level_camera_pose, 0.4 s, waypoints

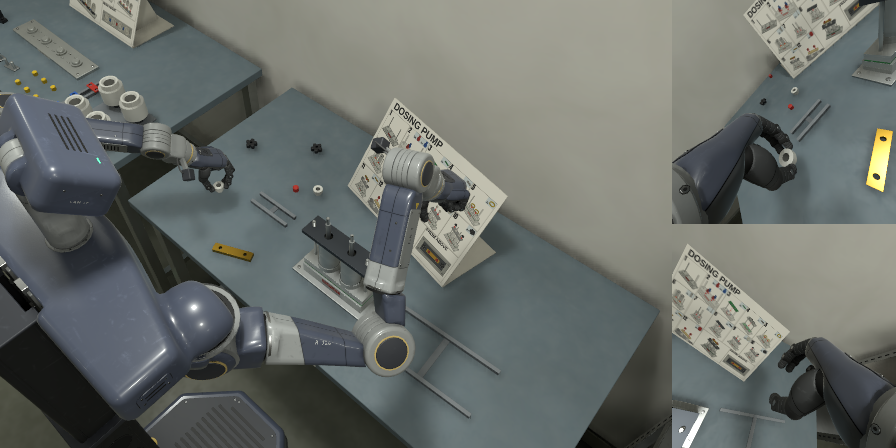R 196 891 715, 0 100 0, 79 0 62, 41, tips 15 20 124, 23 74 125, 6 76 125, -10 40 66, -22 39 59. L -315 1124 990, -1 100 0, -85 0 -53, 21, tips 15 -28 124, 24 -63 126, 6 -64 125, -10 -43 56, -22 -42 51. Base. Camera 2123, 0 79 61, 100 0 0
R549723429500600500579500562041t500500500i500500500m500500500r500500500l500500500 L421781497499600500415500447021t500500500i500500500m500500500r500500500l500500500 B500500500

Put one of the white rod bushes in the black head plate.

R549723429500600500579500562043t500498501i500502501m500500501r500499500l500500499 L449765478500600500412500453006t501488497i499506498m500505498
